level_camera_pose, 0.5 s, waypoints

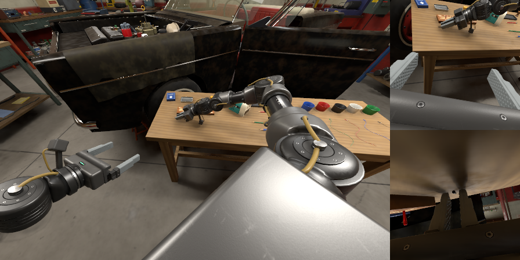R -108 549 627, -80 56 21, -25 0 -97, 15. L -236 355 235, 41 41 81, 90 -4 -44, 110. Camera 564, 0 73 68, 100 0 0
R473637407420556521475500403015 L441589309541541581590496456110

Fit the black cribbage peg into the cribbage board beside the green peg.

R473637407420556521475501403002
